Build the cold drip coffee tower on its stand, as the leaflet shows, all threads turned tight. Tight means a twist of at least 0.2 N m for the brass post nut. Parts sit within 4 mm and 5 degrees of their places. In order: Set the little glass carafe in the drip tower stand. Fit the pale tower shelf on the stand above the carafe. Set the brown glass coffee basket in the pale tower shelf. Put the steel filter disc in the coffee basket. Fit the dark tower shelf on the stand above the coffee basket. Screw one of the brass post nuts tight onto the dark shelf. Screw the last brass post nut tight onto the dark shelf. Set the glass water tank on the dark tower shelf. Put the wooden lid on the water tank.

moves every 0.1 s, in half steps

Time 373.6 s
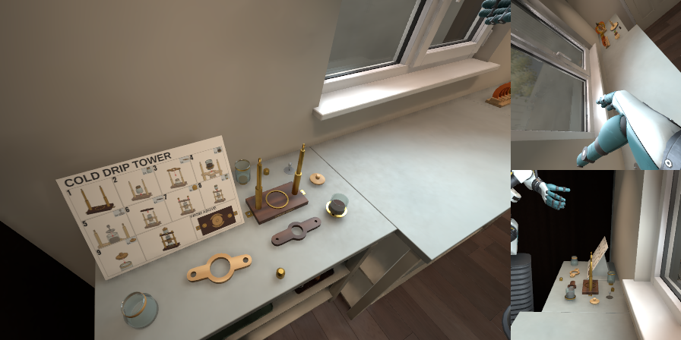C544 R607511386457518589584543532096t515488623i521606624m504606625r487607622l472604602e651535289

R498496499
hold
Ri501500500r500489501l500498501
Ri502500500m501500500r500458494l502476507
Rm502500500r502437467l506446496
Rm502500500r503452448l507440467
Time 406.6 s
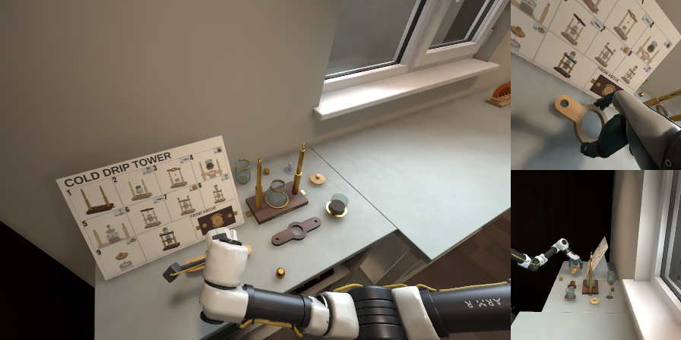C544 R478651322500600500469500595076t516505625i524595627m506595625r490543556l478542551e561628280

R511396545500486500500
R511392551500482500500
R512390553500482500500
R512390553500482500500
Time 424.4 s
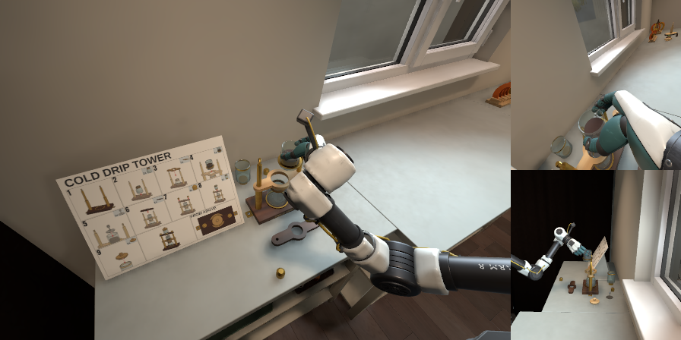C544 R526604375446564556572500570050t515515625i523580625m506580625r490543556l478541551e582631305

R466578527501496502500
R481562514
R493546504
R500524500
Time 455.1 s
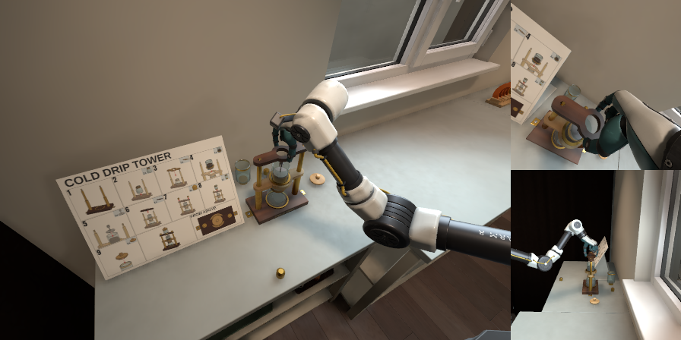C544 R522606379500600499456501590037t515513624i515584626m507545562r490543556l478542551e580613324

R501504498
R501506498
R501506498
R501506498
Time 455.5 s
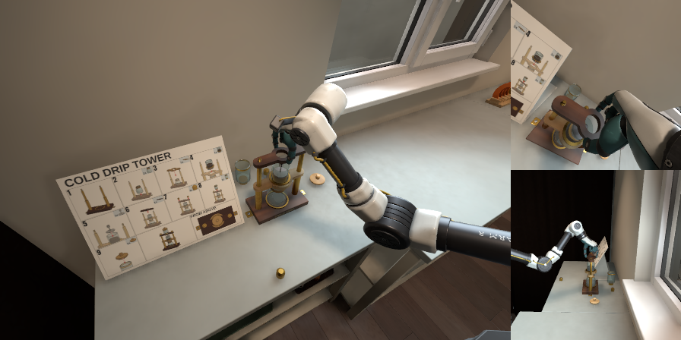C544 R522608379500600499456501590037t515513624i515584626m507545562r490543556l478542551e581614324

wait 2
Rt502518497i501482498
Rt500506500i500494500
Rt500499500i500501500
Rt500497500i500503500
Rt500495500i500505500
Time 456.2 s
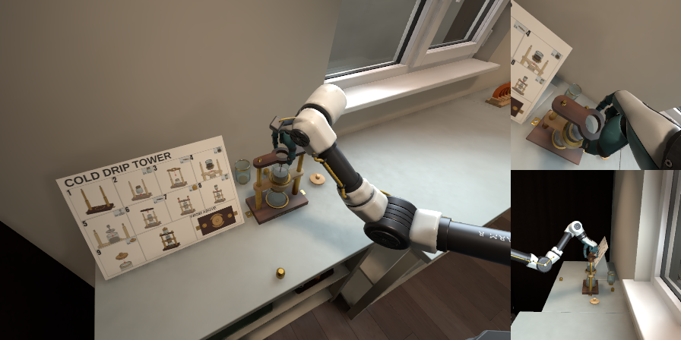C544 R522608379500600499456501590040t515511624i515586625m507545562r490543556l478542551e581614324

Rt500492500i501506500m500499505r500498503l500499502
Rt500494500i501503500m500498507r500499503l501498505
Ri501500500m500499508r500498506l500499504
R503492495i500499500m500500506r500499504
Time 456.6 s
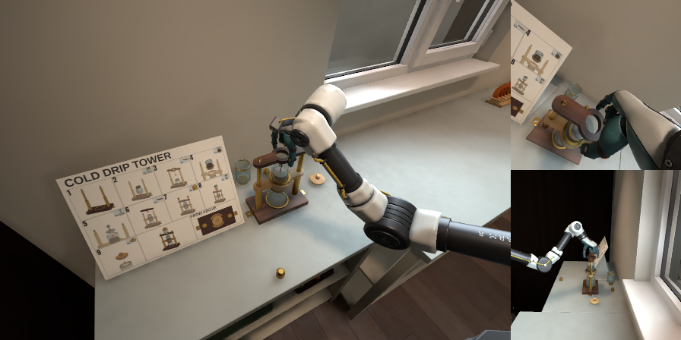C544 R522609379500600499456501590048t515504625i516591625m507543569r490541560l478540555e581614324

R501482496m499500504l500500502
R499470496500498500500m499500503r500500502
R497462497500496500500r500500502l500500502
R496464495m500500501r500500502
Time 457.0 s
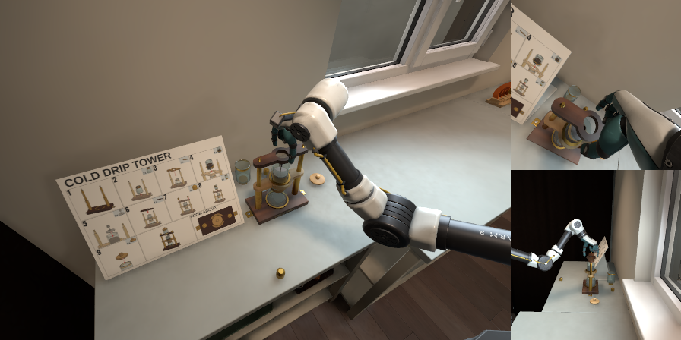C544 R522605379500600499455501589048t515503624i515590625m506543574r490541563l478540557e579611324

R499474496500498500500r500500502l501500501
hold
Rl501500501
Rl500499501
hold
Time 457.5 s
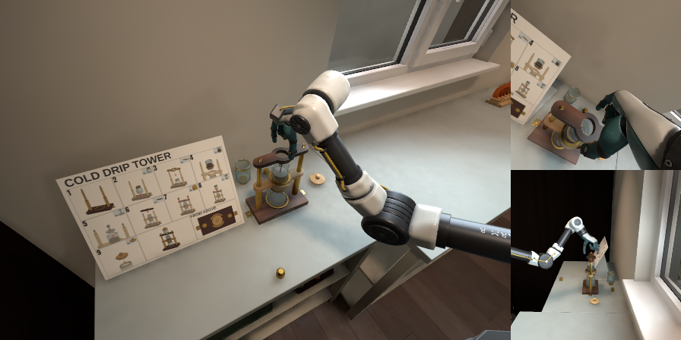C544 R521602379500600499454501589048t515503624i515590625m506543574r490541565l478539559e578609324

hold
Rt500496500i500504500
Rt500491500i500510500
Rt500487499i500513499
Rt500489498i500510498
hold
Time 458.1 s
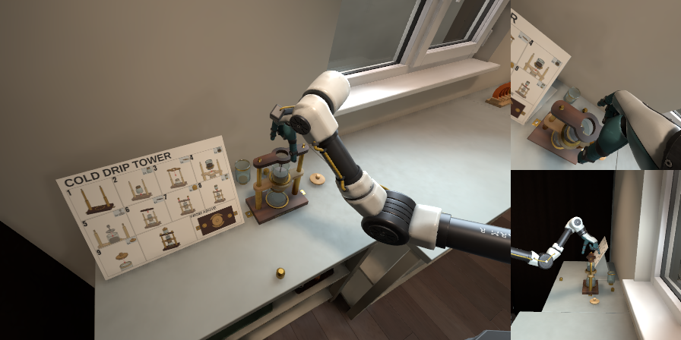C544 R521602379500600499454501589068t515491624i515604624m506543574r490541565l478539559e578609324

hold
Rt500499500
hold
hold
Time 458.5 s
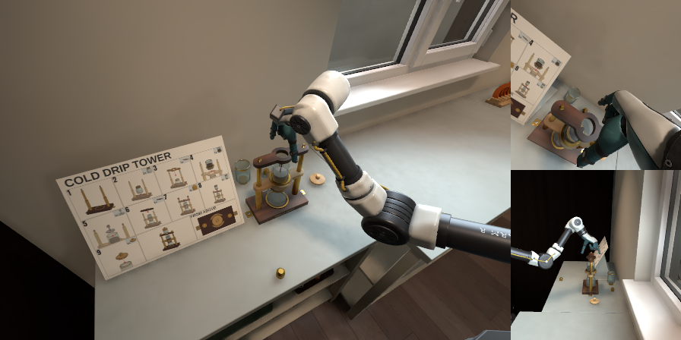C544 R521602379500600499454501589072t515488623i515606624m506543574r490541565l478539559e578609324

R501494496500498500500t500503501i500499501
R500492487500492500500t500516501i500488502
R501490477500486500500i500488501
R501490462500476500500t500512497i500486495
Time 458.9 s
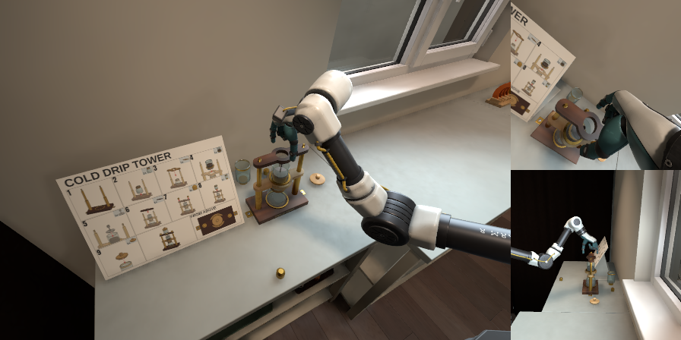C544 R521601377500600499450501586053t515501625i515595625m506543574r490541565l478539559e578610324

R500488452500468500500t500508492i500488489
R500492444501462502500t501511485i501487484
R501502439500460500500t501509486i501489488
R502512437500460500500t500508491i500497494
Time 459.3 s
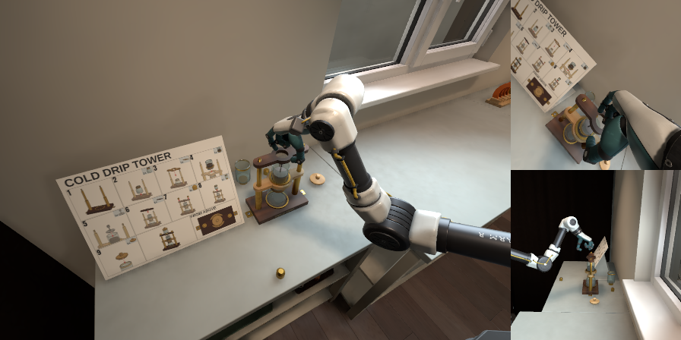C544 R521601366500600499429501570029t516515609i516576608m506543574r490541565l478539559e580613323

R501520435500458500500t500504496i500498498
R499530434500458500500i500498500
R498538432500458500500t500502499i500498499
R500546429500460500500t501506499i501495499m500500498r500500499l501500499
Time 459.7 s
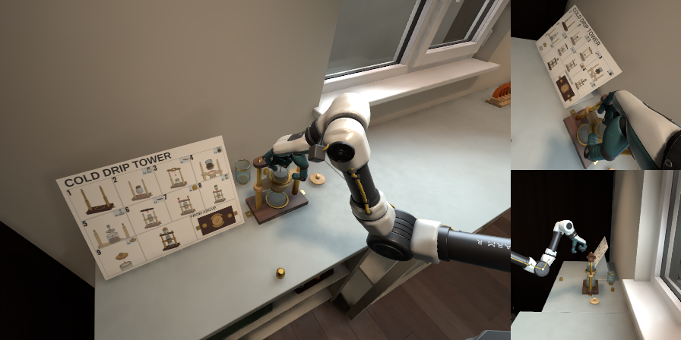C544 R521608354500600500412501548024t516519606i516574607m506543574r490541565l478539559e584621321

R499552427500460500500t500502500i500498500m501500500r500499500l501500500
R499558427500458500500t501504499i501495499m500500498r500500498l500501498
R499562427498458501500t500498501i500502501m500500501r500500501l500500501
R501566427498458501500l500500501
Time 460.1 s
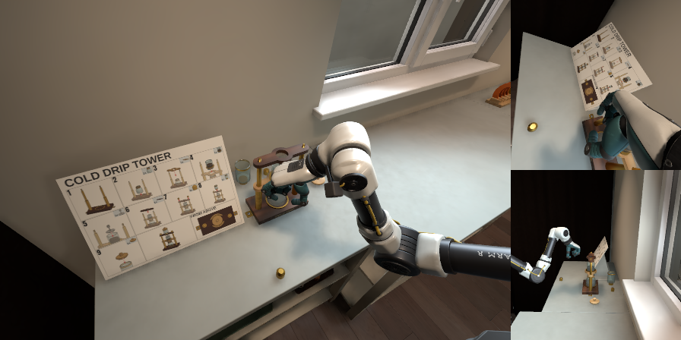C544 R521620340501600500403501523021t517522606i517572607m506543573r490540565l479539559e589631316

R501568425498460501500
R499568425500460500500t500499500
R499568425501458502500
R499572425500458500500
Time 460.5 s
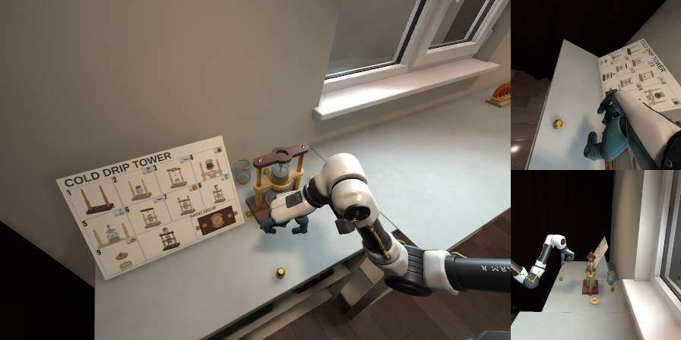C544 R521634326500600500400500495023t517520607i517574608m506543574r490540566l479539560e595640308

R500576429500460500500
R499580442500468500500
R500584458501476502500
R501570477
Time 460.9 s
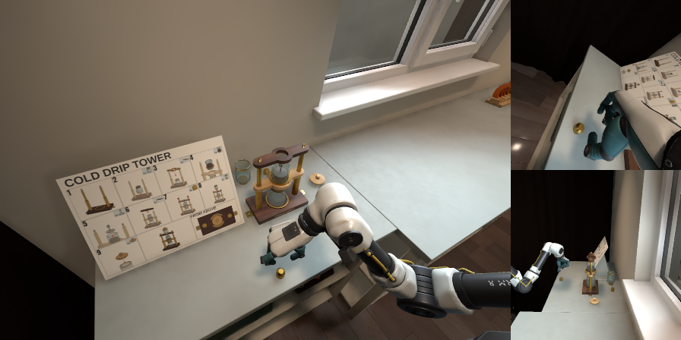C544 R520650316500600501403500475023t517520607i517574608m506543574r490540566l479539560e600647298

R501548489500496500500
R501522496
R501508498
hold
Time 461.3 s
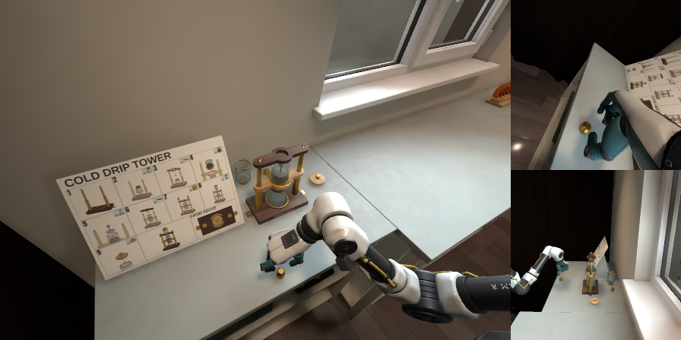C544 R521655315500600500403500475023t517520607i517574608m506543574r490540566l479539560e603649296

hold
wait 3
R502512499
R502528499
R502542499
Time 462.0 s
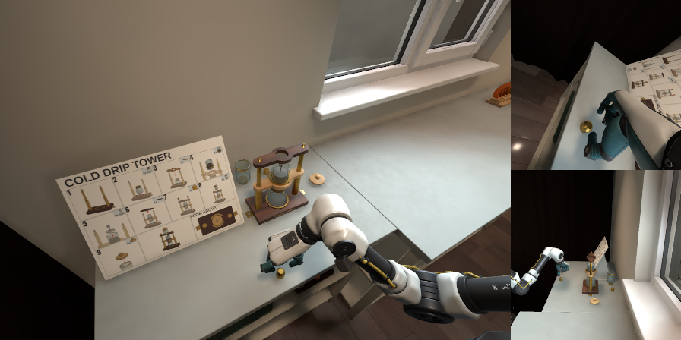C544 R521657316500600500403500475023t517520607i517574608m506543574r490540566l479539560e605649296

R499540498t500505500i500495500
R501536498
R501530498i500495500
R501518498t501502500i501495500
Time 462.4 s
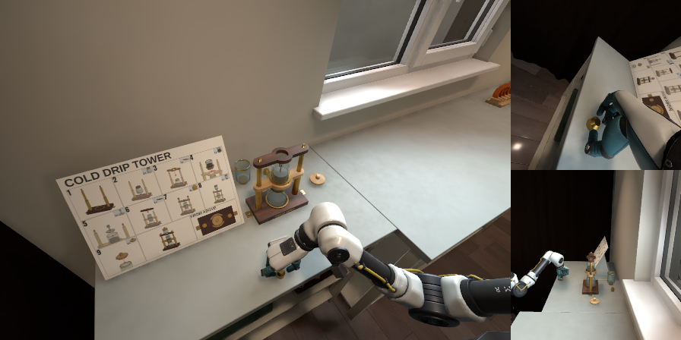C544 R521664316500600500403500475017t517524607i517569608m506543574r490540566l479539560e608651295

Ri501495500
Rt501502500i501495500
Rt500503500i500495500
Ri500499500
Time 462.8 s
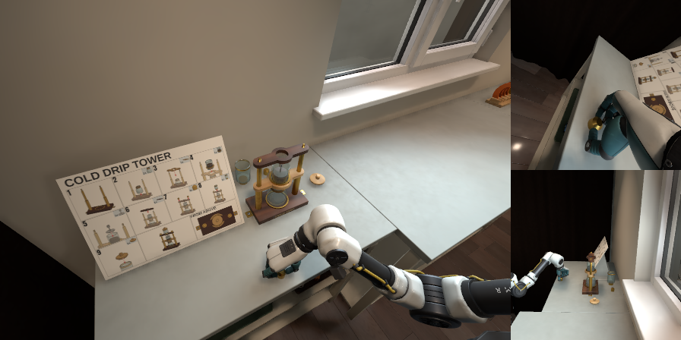C544 R520666316500600500403500475011t518527607i518563609m506543574r490540566l479539560e608651295

Rt499501499i500498499
Rt500503498i501495497m500500497r500500497l500500498
Rt500505497i501493496l501500497
Ri501494497m500500497r500500497
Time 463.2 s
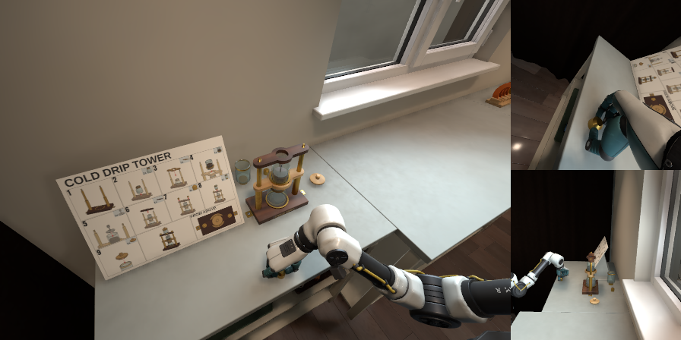C544 R521666316500600500403500475010t517528606i518563608m506543572r490540564l479539558e608651295

Rt500506498i501492497m500500497r500500497l501501497
Rt500503499i501494498m500500497r500500497
Rt500501499i501495498m500500497r500500497l500500498
Rm500500497r500501498l500500498
Rm500501498l500501499
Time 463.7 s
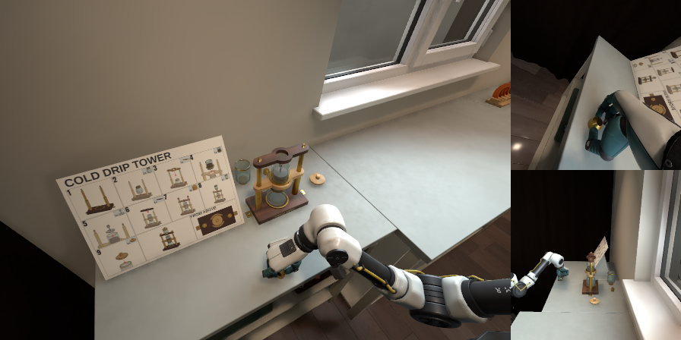C544 R521666316500600500403500475010t518528607i518564608m506543568r490540560l479540554e608651295

hold
R502488499
R502468499
R499444504498502501500
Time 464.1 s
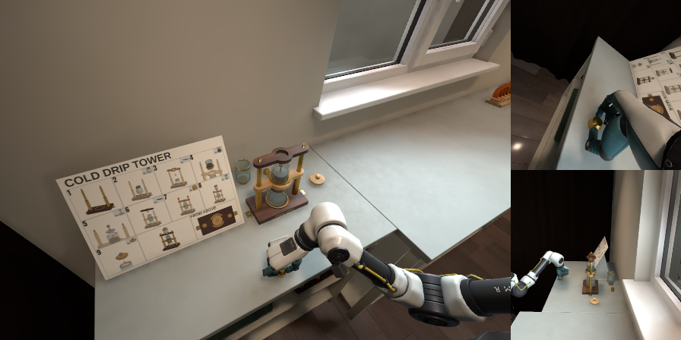C544 R521663316500600500403500475011t518528606i518564608m506544566r490541559l479541554e608651295

R496424516498508501500
R491412532500516500500m500500501
R486406550502522499500t499503499i501494498m500499500
R483400561500528500500i501494497m500500499r499501499l500500499
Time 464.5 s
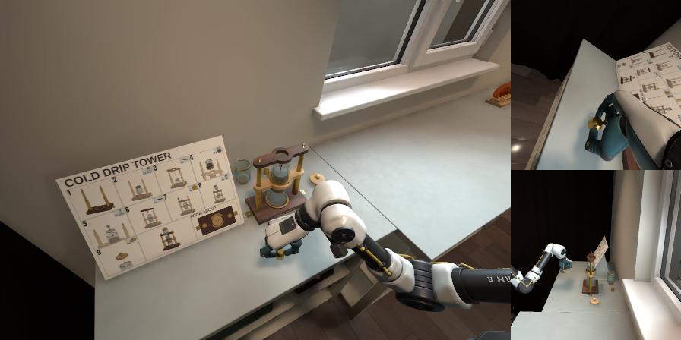C544 R518647323500600500401500485011t518528607i518563608m506544566r490541559l479541554e601646301

R483400568500530500500t499504498i501493497m500501498r499501498
R483400568500530500500t500505498m500501498l500501498
R483402568502530499500i501492496m500500498r500501498
R481404570502532499500m500500498
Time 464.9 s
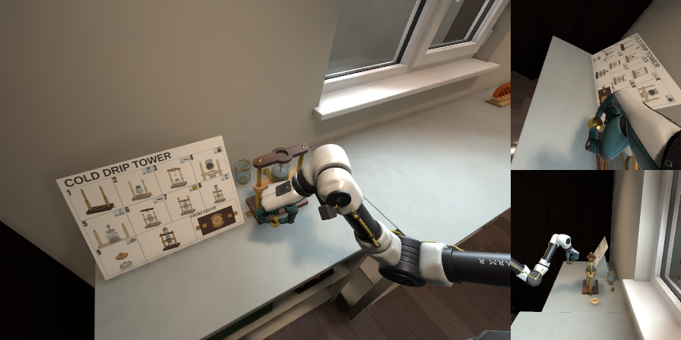C544 R515629337500600500400500506011t518528607i518563608m506545564r490542557l478542552e592636312

R482406572502534499500t500505497
R481408577500534500500
R480410579501536502500
R478414582502536501500
